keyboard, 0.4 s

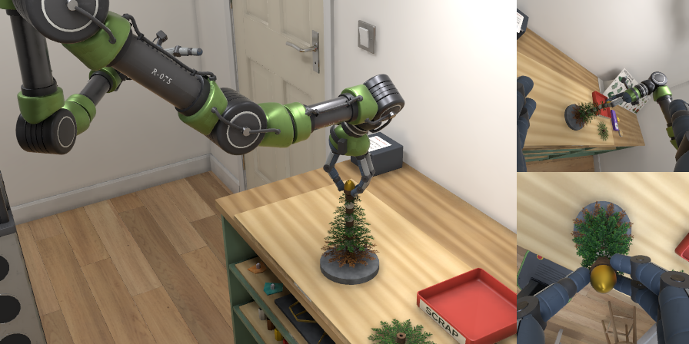R 156 776 1343, 1 100 0, 87 -1 -49, 18, tips 0 -20 145, 12 16 146, -12 16 146. L -185 577 1624, 96 22 -15, 8 -77 -63, 126, tips 0 75 145, 12 -74 147, -12 -74 147. Base. Camera 1005, -3 48 88, 100 6 0

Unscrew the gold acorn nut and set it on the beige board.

R> a1 f1 s1 q1 x1 thumb 0 -8 2 index 0 9 3 middle 0 6 2
